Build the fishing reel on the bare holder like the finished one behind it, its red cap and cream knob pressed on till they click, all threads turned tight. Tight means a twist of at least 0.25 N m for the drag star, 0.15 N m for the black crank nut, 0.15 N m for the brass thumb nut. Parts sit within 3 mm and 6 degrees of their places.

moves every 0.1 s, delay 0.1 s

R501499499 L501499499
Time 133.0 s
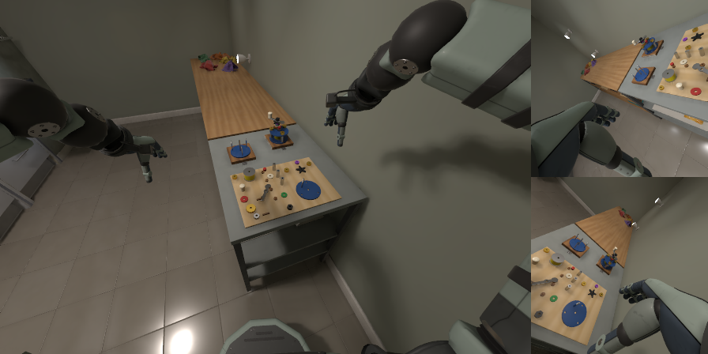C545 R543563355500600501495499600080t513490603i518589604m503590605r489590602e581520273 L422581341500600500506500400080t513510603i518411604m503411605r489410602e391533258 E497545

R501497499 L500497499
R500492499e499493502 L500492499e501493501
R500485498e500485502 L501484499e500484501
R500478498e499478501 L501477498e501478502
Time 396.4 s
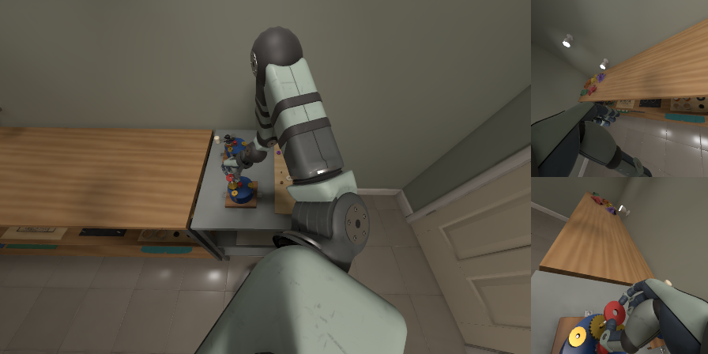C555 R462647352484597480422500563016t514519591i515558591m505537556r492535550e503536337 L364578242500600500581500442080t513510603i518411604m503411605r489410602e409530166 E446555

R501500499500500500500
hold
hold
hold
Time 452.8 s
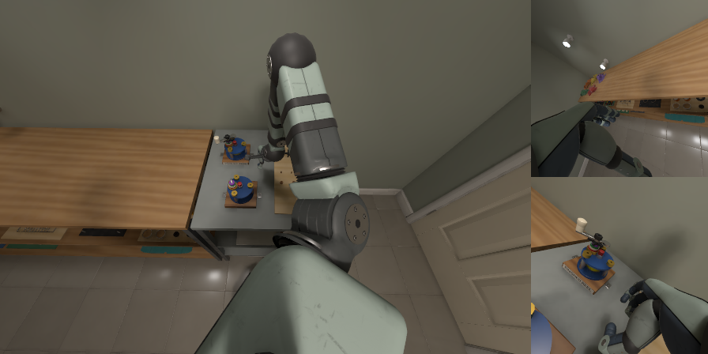C555 R492653380473596500498499600024t513514590i513565591m505537562r492534555e510539341 L364578242500600500581500442080t513510603i518411604m503411605r489410602e408530166 E446555

R539517534501503500500
R539517534500503500500
R539517533500503500500
R539517533500504500500
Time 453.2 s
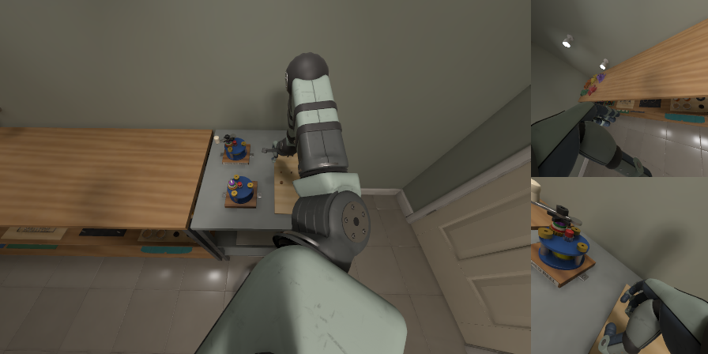C555 R507661394473596501502499600024t513514590i513565591m505537562r492534555e520548347 L364578242500600500581500442080t513510603i518411604m503411605r489410602e408530166 E446555

R539517533500504499500
R538517534500504500500
R535517531501503500500
R529518526501502500500
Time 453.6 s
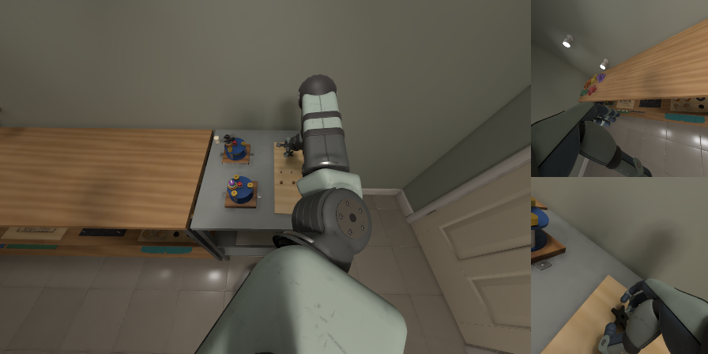C555 R521668407473596502507500600024t513514590i513565591m505537562r492534555e529560350 L363578242500600500581500442080t513510603i518411604m503411605r489410602e408530166 E446555

R522517519501502500500
R513514510
R505509503
R500504499
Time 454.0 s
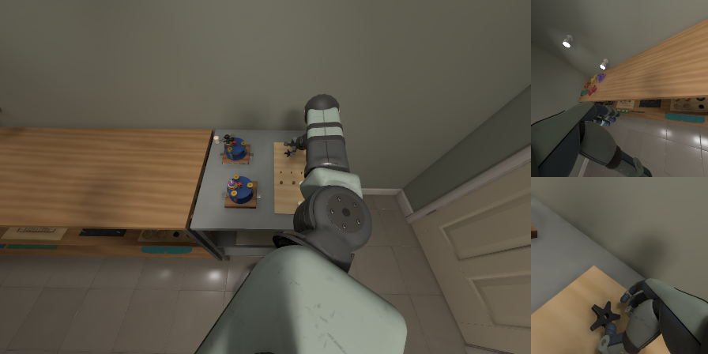C555 R531676415473596503509500600024t513514590i513565591m505537562r492534555e534572351 L363578242500600500581500442080t513510603i518411604m503411605r489410602e408530166 E446555

hold
hold
hold
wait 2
R499498498
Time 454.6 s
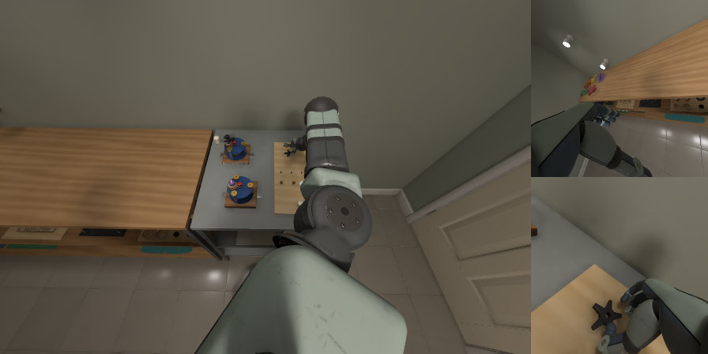C555 R531677415473596503509499600024t513514590i513565591m505537562r492534555e535574351 L363578242500600500582500442080t513510603i518411604m503411605r489410602e408530166 E446555

hold
hold
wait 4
R501501498
R501504498
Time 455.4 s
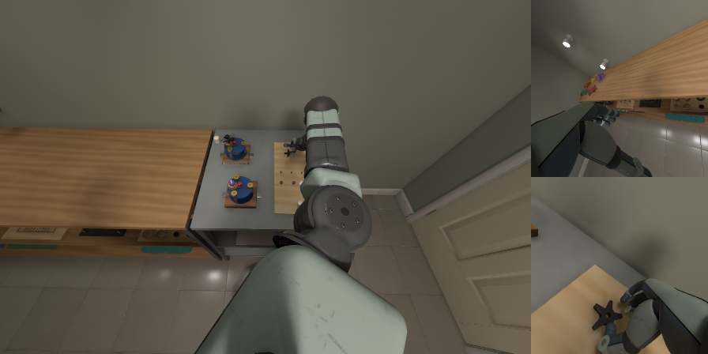C555 R531676415473596503509499600024t513514590i513565591m505537562r492534555e534574351 L363578242500600500581500442080t513510603i518411604m503411605r489410602e408530166 E446555

R501509498
R500512498500501500500
R500511499
R500508499
